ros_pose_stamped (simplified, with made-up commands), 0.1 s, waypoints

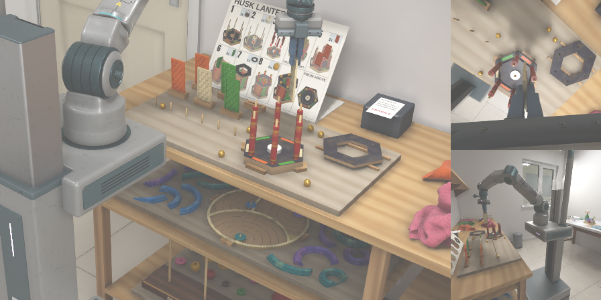R 537 -247 280, 1 0 -100, 67 -74 0, 4. Base. Camera -1044 -1118 1027, 72 49 -50, 58 -81 5
pose: {position: {x: 0.5365, y: -0.2473, z: 0.2804}, orientation: {x: 0.932, y: 0.362, z: 0.002, w: 0.002}}
gripper: {position: 0.0040}
base: {forward: 0.0000, left: 0.0000, turn_left: 0.000}

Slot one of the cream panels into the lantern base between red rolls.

pose: {position: {x: 0.5146, y: -0.2791, z: 0.2883}, orientation: {x: 0.954, y: 0.300, z: 0.002, w: 0.002}}
gripper: {position: 0.0000}
base: {forward: 0.0002, left: 0.0000, turn_left: 0.000}
